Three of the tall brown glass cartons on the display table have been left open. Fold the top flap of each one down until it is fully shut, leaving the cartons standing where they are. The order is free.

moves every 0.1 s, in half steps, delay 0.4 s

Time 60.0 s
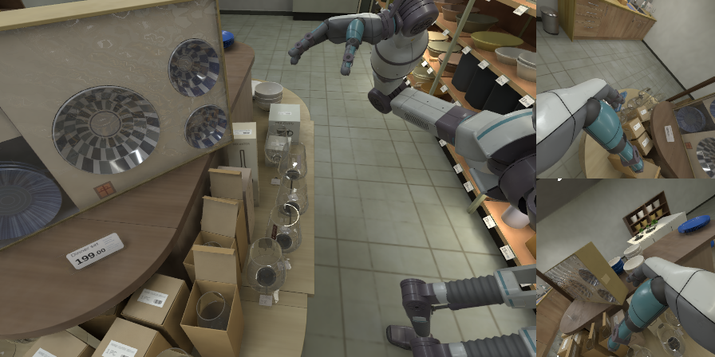C544 R530559412442546433424499565119t521486652i530630654m506630655e616624498 L488561244455550574566463565119t521513652i530370654m506370654e592610174

hold
Re515488508
Re538470518
Re552460523
Re554456521
Re554456519
Re549458515
Re543464512
Re539466510
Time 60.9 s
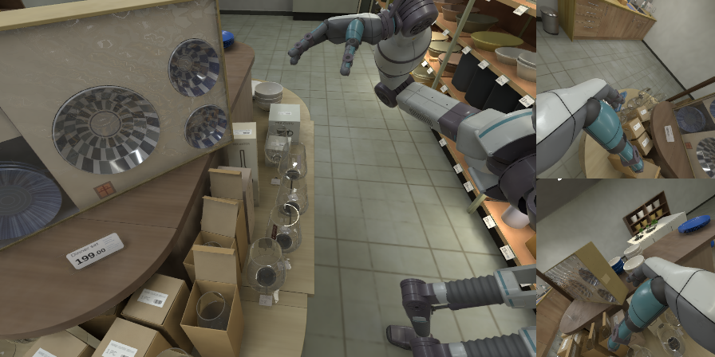C544 R530559412442546433424499565119t521486652i530630654m506630655e622619501 L488561244455550574566463565119t521513652i530370654m506370654e592610174

Re537466508
Re537466508
Re533472507
Re526476505
Re526476503 Le502500498
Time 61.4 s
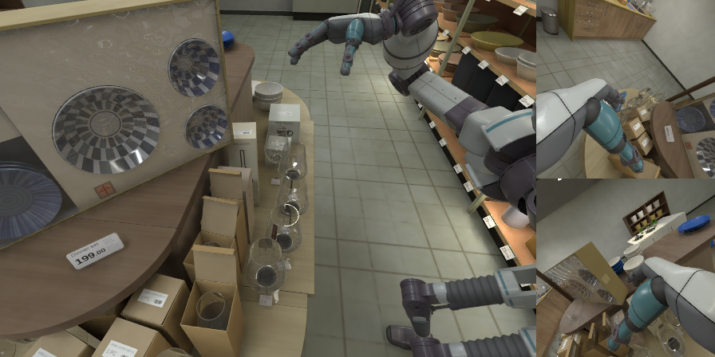C544 R530559412442546433424499565119t521486652i530630654m506630655e634608504 L488561244455550574566463565119t521513652i530370654m506370654e591610174

Re526476503
Re524480502
Re522480502
hold
R500498502
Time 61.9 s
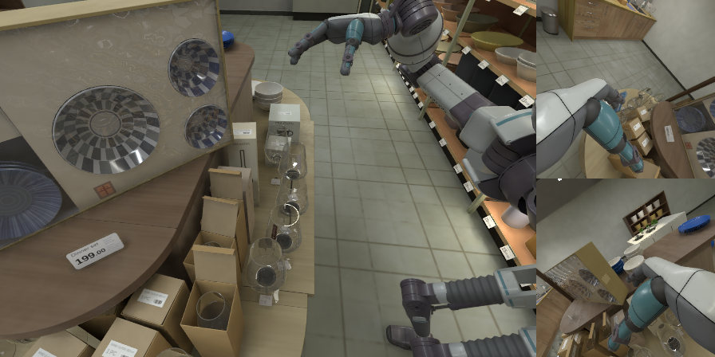C544 R530559412442546433424499565119t521486652i530630654m506630655e642601506 L488561244455550574566463565119t521513652i530370654m506370654e592609174

hold
hold
hold
R493510491504502500500t500502501i500498501m500498500
R486524481510502499500t500505501i500495501m500494500
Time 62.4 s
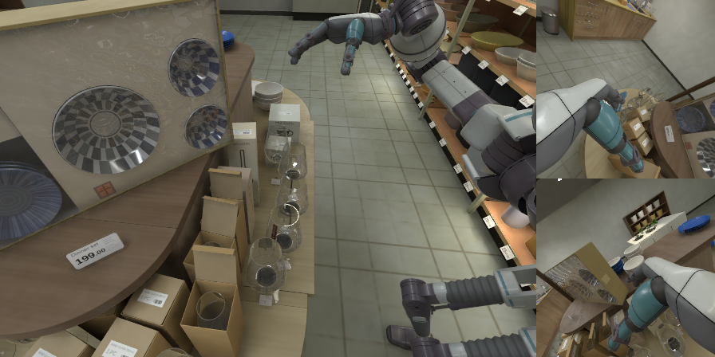C544 R530559412442546433424499565119t521486652i530630654m506630655e646597506 L488561244455550574566463565119t521513652i530370654m506370654e592609174

R477538468514504497500t500508501i500492501m500491500
R470544461518506498500t500510501i500491500m500490500
R466548458520506498500t500510500i500490500m500490500
R468548459520506496500t500510500i500490500m500490500e433486483
R470548459520508496500t500510500i500490500m500489500
R470548457522508498500t500511500i500490500m500489500
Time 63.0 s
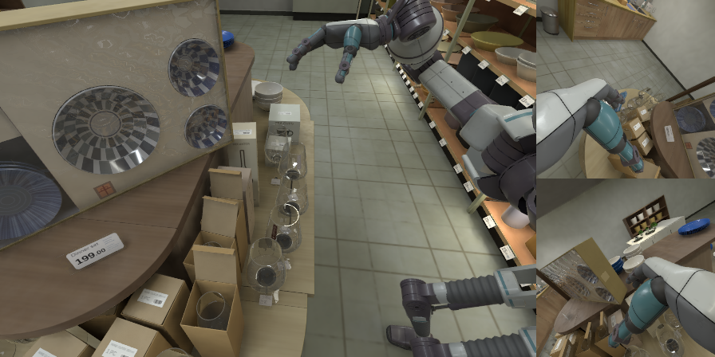C544 R527564409441550437425496566112t522492653i530623655m506624654e640597505 L489561244455550574566463565119t521513652i530370654m506370654e592609174

R468552457522506498500t500511500i500490500m500489500
R466550456520506498500t500510500i500490500m500489500
R468550459520506496500t500509500i500489500m500489500
R468550459520506496500t500509500i500489500m500489500
R468550457522506498500t500509500i500489500m500490500e427490463
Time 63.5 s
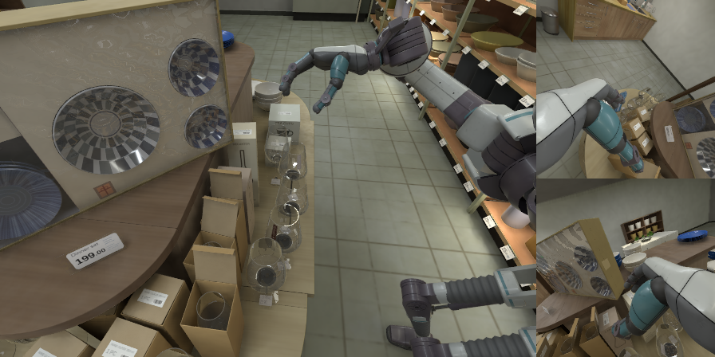C544 R519577399439562451429485569078t522508653i530607655m506607654e622594500 L489561244455550574566463565119t521513652i530370654m506370654e592609174

R468550457522506498500t500509500i500489500m500490500
R470548457520506498500t500510500i500489500m500490500
R470548459518506498500t500510500i500489500m500489500
R475540467516506498500t500511500i500494500m500489500
R482528478512504497500t500511500i500494500m500495500
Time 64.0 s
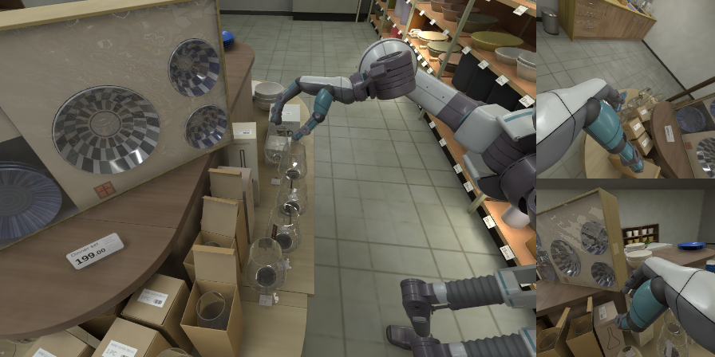C544 R510590389438571467432473568046t522523653i530590655m506590655e602593491 L488561244455550574566463565119t521513652i530370654m506370654e592609174

R491514489506502499500t500502499i500496499m500499499
Rt501511496i500488497m500495498
Rt500502500i500499500m500498500
Rt500506499i500497499m500499500
R498502500t501514496i500492497m500497499
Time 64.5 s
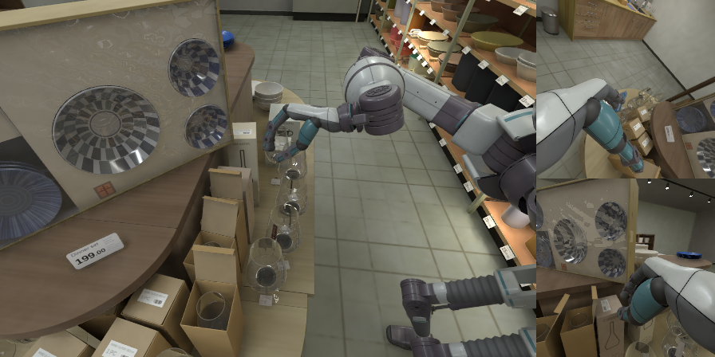C544 R503601380438577481435464567015t522539654i530576655m506574655e587592481 L488561244455550574566463565119t521513652i530370654m506370654e592609174

R484506498502500500500t499498501i500503501m500501501
R468512497t499500500i500501500m500499500
R448520495504502500500t499493502i500506502m500502501
R432528493504502500500i500503501
R424530493504500500500e474508479
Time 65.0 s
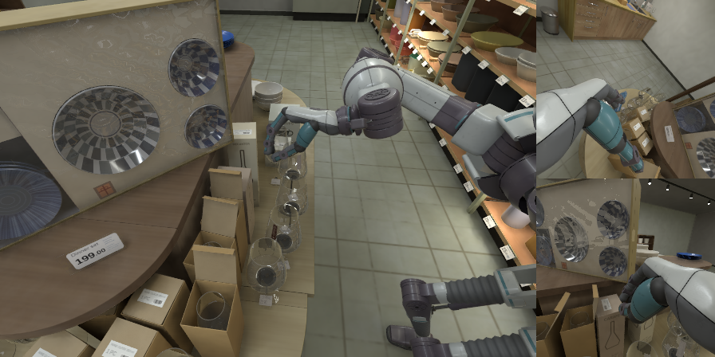C544 R503602380438577482435464567000t522549651i530567653m506571654e586592480 L488561244455550574566463565119t521513652i530370654m506370654e592609174

R425528491504500500500
R430522479506500501500
R437518464506502501500
R451510447506502501500
R466506436
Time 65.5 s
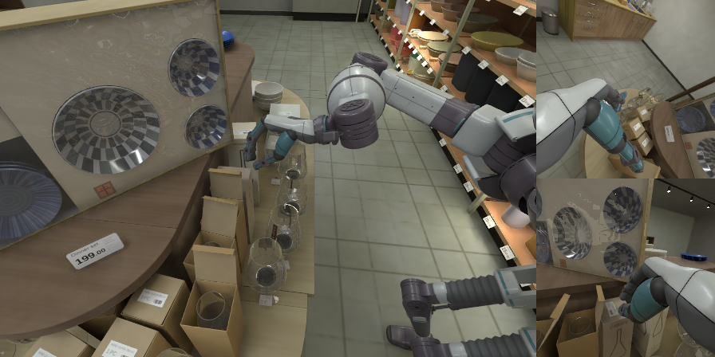C544 R489607378439578485435462566008t521544653i530572655m506572654e580594476 L488561244455550574566463565119t521513652i530370654m506370654e592609174

R477506431504500500500
R485512432504500500500e456488439
R488518439504500500500e465470444
R491524445504500500500e473464451
R494530459e480468460
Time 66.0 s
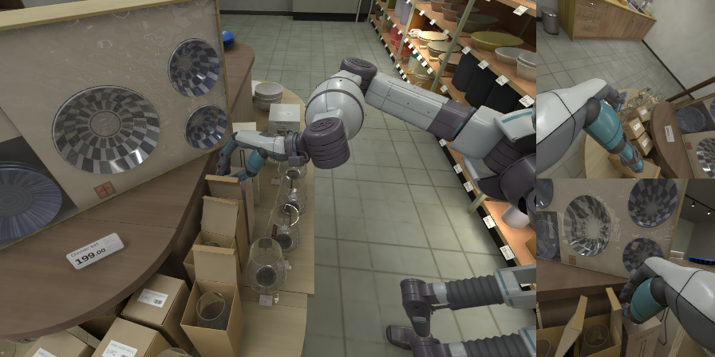C544 R474611368439579489436459565008t521544653i530572655m506572654e568594463 L488561244455550574566463565119t521513652i530370654m506370654e592609174

R499538474502502500500e487476471
R499532488e493486485
R498526496e496500496
hold
R500504500
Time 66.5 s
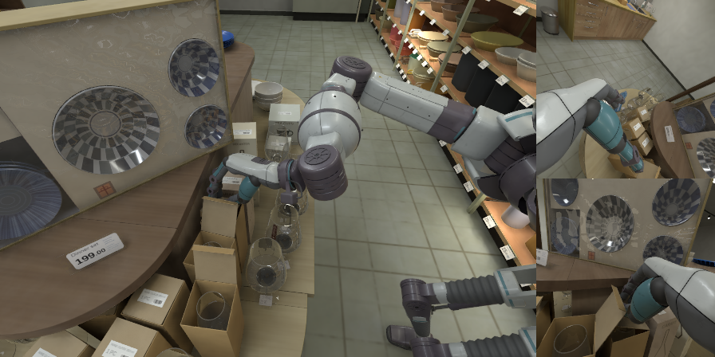C544 R471617353439579492436457563008t521544653i530572655m506572654e559588450 L488561244455550574566463565119t521513652i530370654m506370654e592609174

Rt500499501
hold
R500500500
R502488502t499497501
R504472500498498502500
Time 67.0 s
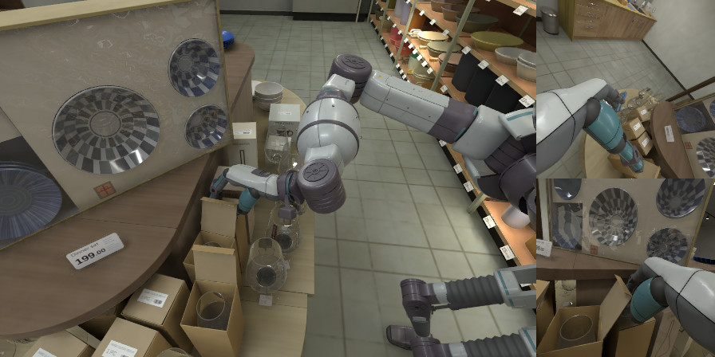C544 R471622352439579493436456564007t522544653i530572655m506572654e558587447 L489561244455550574566463565119t521513652i530370654m506370654e592609174

R507452493496498502500
R508446481494498501500t500500499
R500458460494498501500
R492476443494496501500
R486492436494498501500
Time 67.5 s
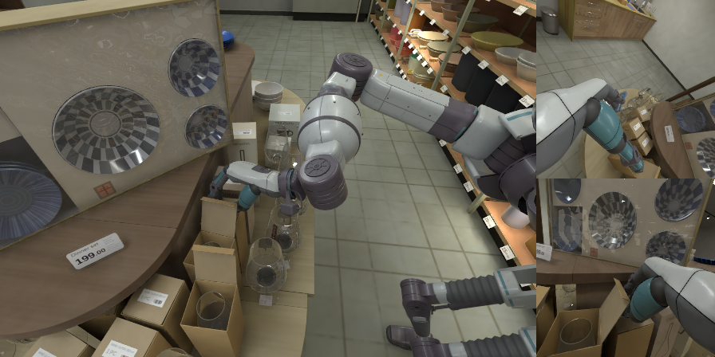C544 R472618352438578492436457564009t521543654i530572655m506572654e559586448 L488561244455550574566463565119t521513652i530370654m506370654e592609174

R484502436494498501500
R486510440
R487516445496498502500
R489524451496498502500
R488530459494498501500
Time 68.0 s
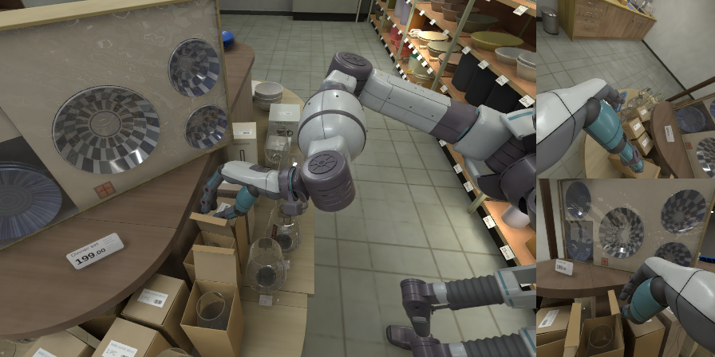C544 R471611339438577486435460565009t521543653i530572655m506572654e555583441 L488561244455550574566463565119t521513652i530370654m506370654e592609174

R491534471
R496536483
R499532492498498500500
R500524498
R500512500
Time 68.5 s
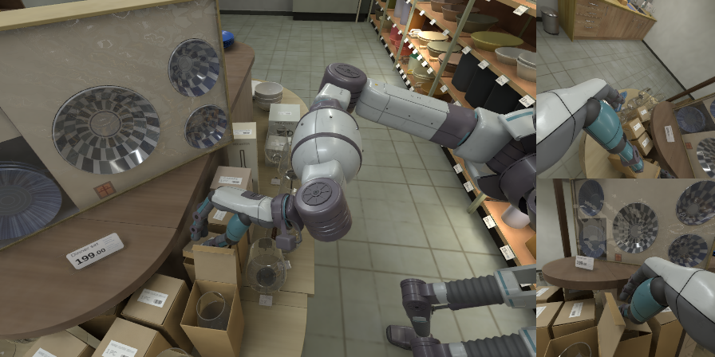C544 R467616326438576482435462565009t521543653i530572655m506572654e550586430 L488561244455550574566463565119t521513652i530370654m506370654e592609174

hold
hold
Rt499500501
R500500500
R506488501t499499501
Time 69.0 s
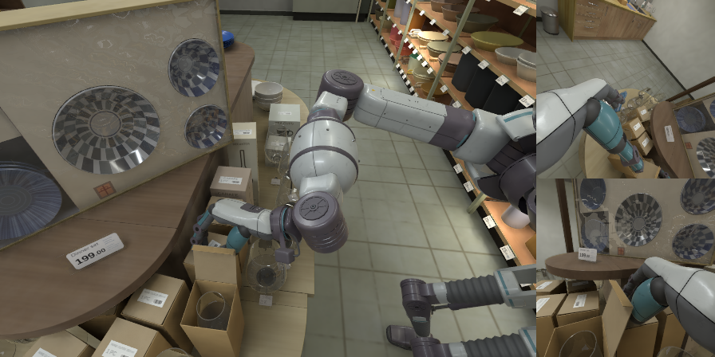C544 R467622324438576481434463565008t522544653i530572655m506572654e548590428 L489561244455550574566463565119t521513652i530370654m506370654e592609174

R510474499500498502500
R517456494500496502500
R522448484500494500500
R518454464500492500500
R509470447500492500500
R500488436500494500500
R496500433500494500500
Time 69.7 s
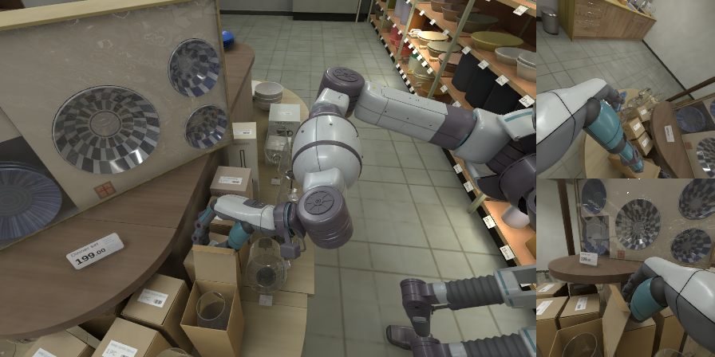C544 R469617324438575480433462564009t521543654i530572655m506572654e549588429 L488561244455550574566463565119t521513652i530370654m506370654e592609174

R494510435
R496516441500494502500
R495524449500494502500
R494530457
R495534469498496500500
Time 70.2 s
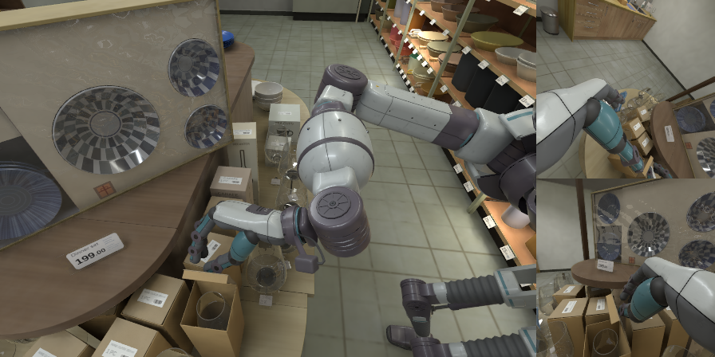C544 R471611310439576476430462560009t521543654i530572655m506572654e547584420 L488561244455550574566463565119t521513652i530370654m506370654e592609174

R498536482
R501532494
R500522498500498502500
R500512500
hold
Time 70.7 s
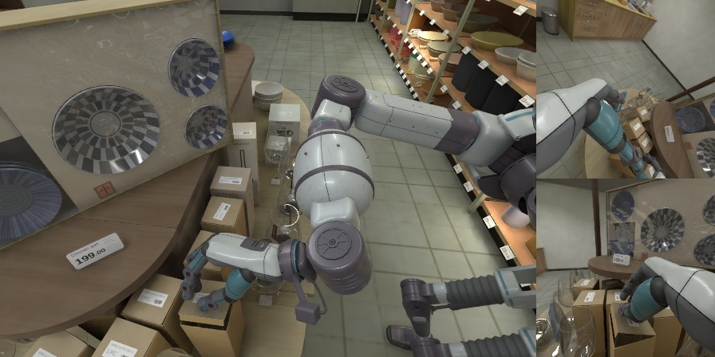C544 R470617298440575474427462557009t521543654i530572655m506572654e544587410 L488561244455550574566463565119t521513652i530370654m506370654e592609174

hold
hold
Rt500499499
R500500500t500498499i500501500m500501500
R502488500t500494500i500505500m500505500
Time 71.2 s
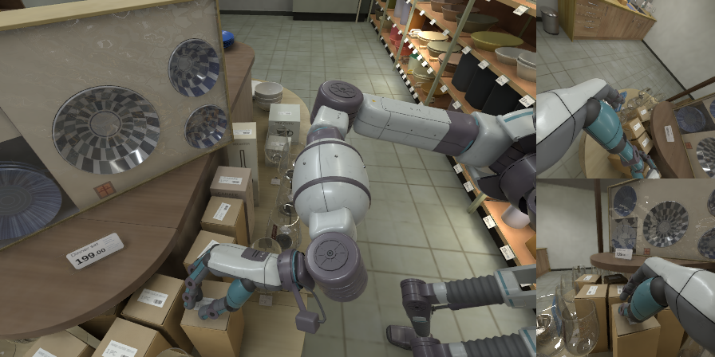C544 R470622297440575472427462556008t521544654i530572655m506572654e543590410 L488561244455550574566463565119t521513652i530370654m506370654e592609174

R504470504t500491500i500508500m500508500
R507448511500500498500t500490500i500510500m500510500
R512432517t500490500i500511500m500511500
R521422528t500490500i500511500m500511500
R528422539t500489500i500511500m500511500
R533426549t500489500i500511500m500510500
R537436558t500489500i500511500m500510500
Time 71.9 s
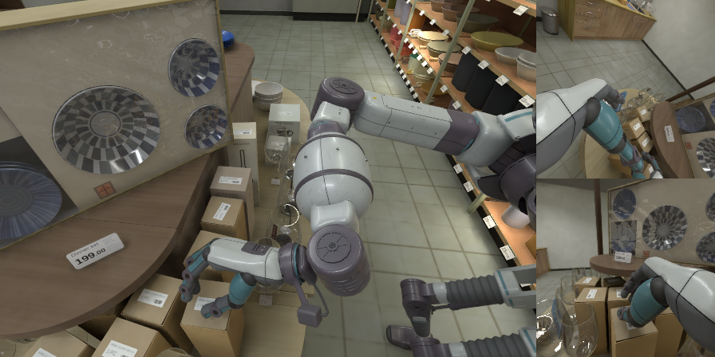C544 R471617298440575473427462556024t521535653i530580655m506580654e544587411 L488561244455550574566463565119t521513652i530370654m506370654e592609174

R537444556t500489500i500511500m500511500
R533454549t500489500i500510500m500511500
R525464537t500488500i500510500m500511500
R516478524t500488500i500510500m500511500
R507488511t500489500i500511500m500511500
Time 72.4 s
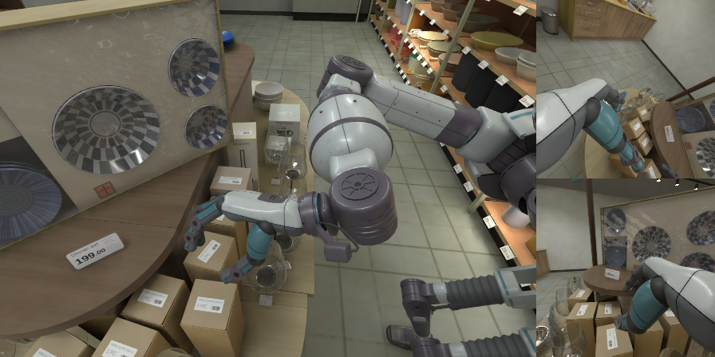C544 R478598308440575473427462556058t521519653i530598655m506598654e549577422 L488561244455550574566463565119t521513652i530370654m506370654e592609174

Rt500489500i500511500m500511500
Rt500489500m500510500
Rt500490499i500505500m500510500
Rt501493499i500506500m500508500
Ri500506499
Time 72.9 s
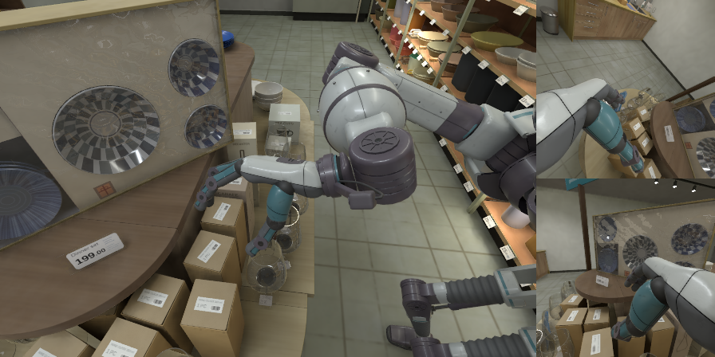C544 R484589317440575473427462556094t521501653i530615655m506616655e553573430 L488561244455550574566463565119t521513652i530370654m506370654e592609174

Rt500499500i500504499
hold
hold
hold
hold
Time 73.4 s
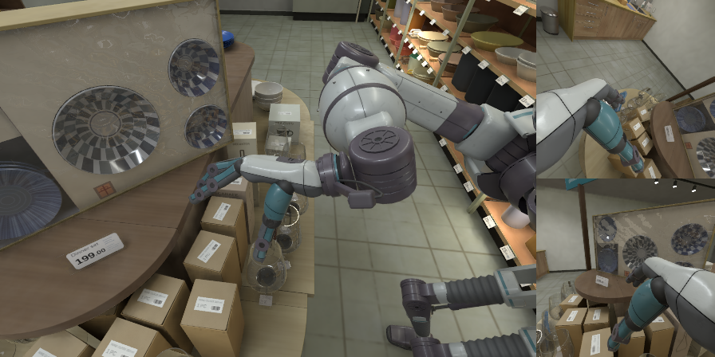C544 R484589317440576473426462556119t522486652i530628654m506630655e553573430 L488561244455550574566463565119t521513652i530370654m506370654e592609174

hold
hold
hold
hold
hold
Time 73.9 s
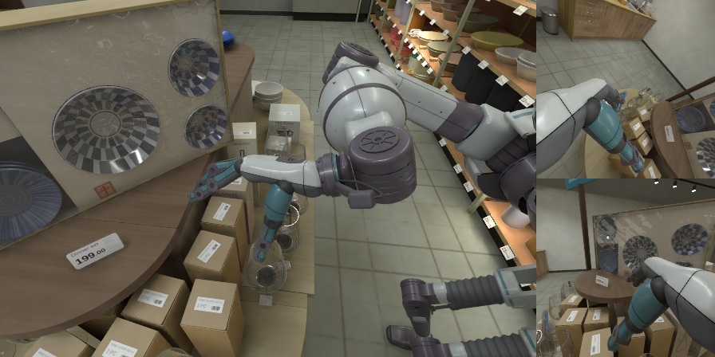C544 R484589317440576473426462556119t521487652i530630654m506630655e553573430 L488561244455550574566463565119t521513652i530370654m506370654e592609174

hold
hold
hold
hold
